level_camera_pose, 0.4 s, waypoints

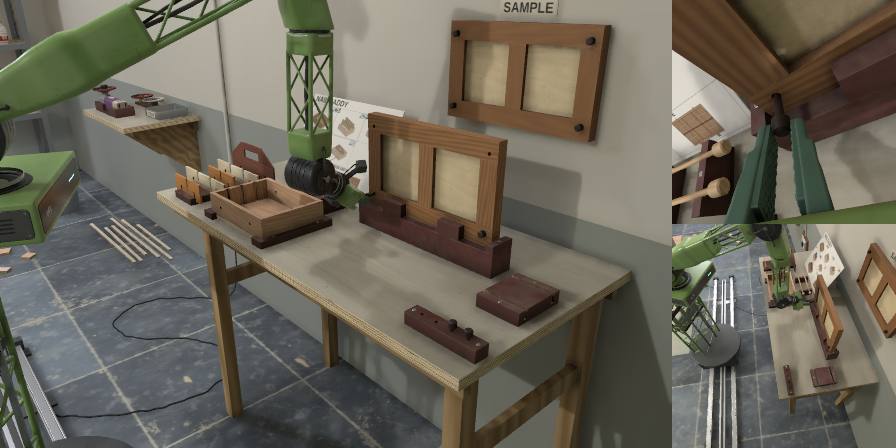R 59 528 1410, 55 51 66, 58 34 -74, 14. Base. Camera 609, -1 39 92, 100 3 0
R515632603555551566558534426014 B500500500

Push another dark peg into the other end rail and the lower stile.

R520632606555552566558534426000
